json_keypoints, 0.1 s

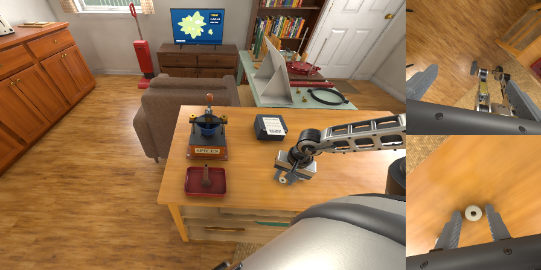R 236 -437 13, 0 0 -100, 79 61 0, 39. L 417 288 426, 0 0 -100, 0 -100 0, 110. Base. Head -27 46. Camera 112 -36 548, 62 -31 -72, -45 -89 0
{"right": {"points": [235.8, -436.7, 133.1, 212.3, -455.0, 13.2, 259.4, -419.1, 13.1]}, "left": {"points": [416.9, 288.2, 546.4, 416.7, 223.0, 426.5, 416.8, 353.0, 426.2]}, "base": [0.0, 0.0, 0.000], "head": [-0.465, 0.797]}

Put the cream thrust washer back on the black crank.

{"right": {"points": [235.8, -436.7, 133.1, 219.8, -449.3, 13.1, 251.8, -424.8, 13.1]}, "base": [-0.2, 0.0, 0.000]}
